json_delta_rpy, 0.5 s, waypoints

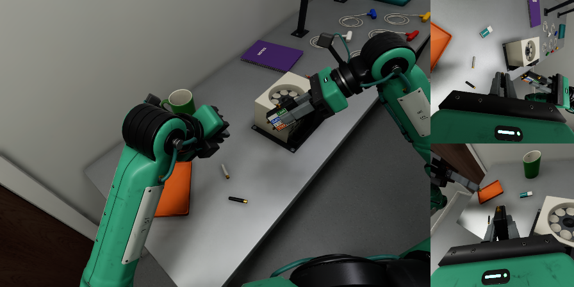R 467 233 190, 2 79 -61, 96 -19 -22, 21. L 419 385 194, 53 -41 -74, 25 -76 60, 9. Camera 65 348 616, 62 9 -78, -1 -99 -13

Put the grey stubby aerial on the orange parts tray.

{"right": {"position": {"x": -2.3, "y": 5.1, "z": 1.6}, "rotation": {"roll": 2.3, "pitch": 19.6, "yaw": -8.2}, "grip": 0.00}, "left": {"position": {"x": -17.3, "y": 97.9, "z": -41.5}, "rotation": {"roll": 20.2, "pitch": -7.3, "yaw": -0.6}, "grip": 0.00}}
